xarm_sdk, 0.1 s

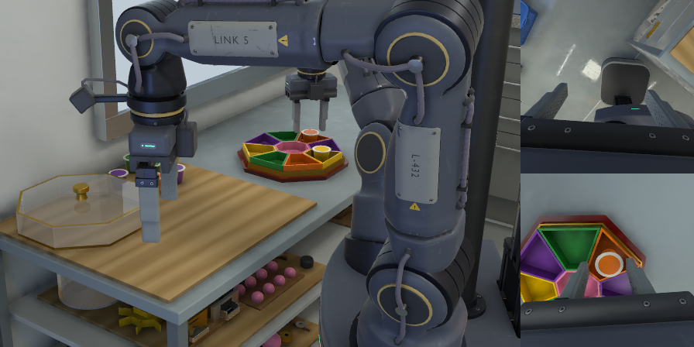R 211 -702 63, 0 0 -100, -95 -32 0, 52. L 386 198 265, 0 0 -100, 0 -100 0, 110. Base. Camera 202 1103 705, 6 -92 -39, -100 -7 2
right.set_servo_cartesian([211.4, -701.7, 62.8, 180.0, 0.1, -71.1])
right.set_gripper_position(401)
left.set_servo_cartesian([385.7, 197.8, 265.1, -179.9, 0.1, 0.0])
left.set_gripper_position(850)
base.move(0.0, 0.0, 0.0)

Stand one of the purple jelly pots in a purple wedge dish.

right.set_servo_cartesian([233.5, -682.9, 78.6, 180.0, 0.2, -70.1])
left.set_servo_cartesian([385.5, 198.0, 265.1, -180.0, 0.1, 0.0])
base.move(0.0, -0.1, 0.0)
